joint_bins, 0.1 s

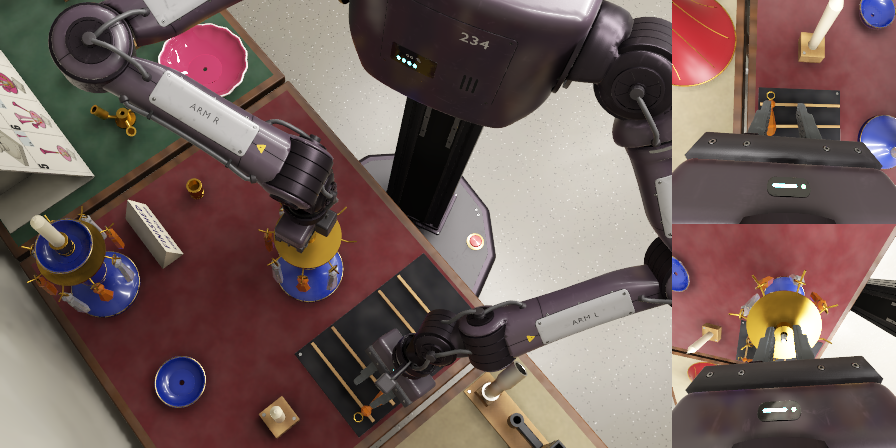R joints 90 33 -112 125 -72 -13 93, 322 -104 231, 0 -1 -100, -100 5 0, 25. L joints 29 43 -66 96 -26 -35 -111, 489 96 100, 45 -30 -84, -48 -87 5, 36. Torso joints 914. Base. Camera 656 92 1387, -30 -13 -95, -44 90 2

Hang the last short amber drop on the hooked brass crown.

128 128 128 129 128 127 129 0 133 118 130 114 113 124 134 84 128 128 128 128
